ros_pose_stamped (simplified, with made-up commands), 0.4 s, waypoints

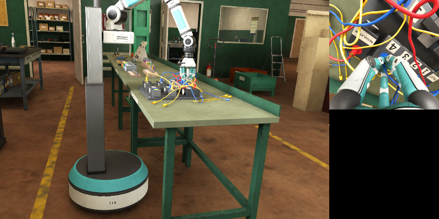R 492 -287 962, 1 0 -100, 29 96 0, 3, tips 0 -10 147, 11 -3 148, 6 8 147, -5 7 147, -9 -3 147. Base. Camera -137 -2013 1259, 26 93 -26, 97 -26 4
pose: {position: {x: 0.4917, y: -0.2868, z: 0.9620}, orientation: {x: 0.147, y: 0.989, z: 0.000, w: 0.004}}
gripper: {position: 0.0030}
thumb: {thumb_x: 0.0000, thumb_y: -0.0099, thumb_z: 0.1473}
index: {index_x: 0.0111, index_y: -0.0034, index_z: 0.1482}
middle: {middle_x: 0.0055, middle_y: 0.0078, middle_z: 0.1472}
ring: {ring_x: -0.0051, ring_y: 0.0075, ring_z: 0.1474}
little: {little_x: -0.0092, little_y: -0.0033, little_z: 0.1471}
base: {forward: 0.0000, left: 0.0000, turn_left: 0.000}

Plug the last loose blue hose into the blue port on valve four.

pose: {position: {x: 0.4907, y: -0.2851, z: 0.9572}, orientation: {x: 0.147, y: 0.989, z: 0.000, w: 0.000}}
gripper: {position: 0.0000}
thumb: {thumb_x: 0.0000, thumb_y: -0.0009, thumb_z: 0.1434}
index: {index_x: -0.0028, index_y: -0.0019, index_z: 0.1407}
middle: {middle_x: 0.0029, middle_y: -0.0013, middle_z: 0.1437}
ring: {ring_x: -0.0013, ring_y: -0.0011, ring_z: 0.1434}
little: {little_x: 0.0010, little_y: 0.0003, little_z: 0.1419}
base: {forward: 0.0001, left: -0.0001, turn_left: 0.000}
